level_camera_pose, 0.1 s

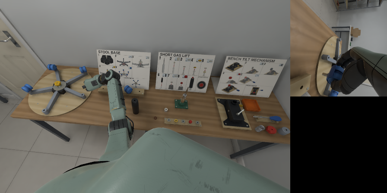R -384 719 622, -40 63 66, -86 0 -52, 41, tips 19 24 149, 31 84 150, 9 84 150, -13 52 67. Base. Head -61 54. Camera 1625, 0 81 58, 100 0 0
R404680406460563566414500448041t500500500i500500500m500500500r500500500 B500500500 E500500

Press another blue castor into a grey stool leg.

R392680402456561566417500444026t503532492i498486497m499484494
